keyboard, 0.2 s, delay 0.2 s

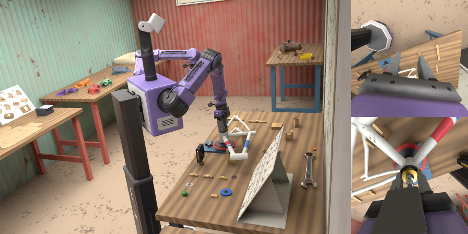R 183 796 1823, 0 100 0, -62 0 -78, 40. L 67 616 2160, 0 100 0, 80 0 60, 46. Base. Camera 933, -5 35 93, 99 13 0

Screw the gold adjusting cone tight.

R> e4 x39
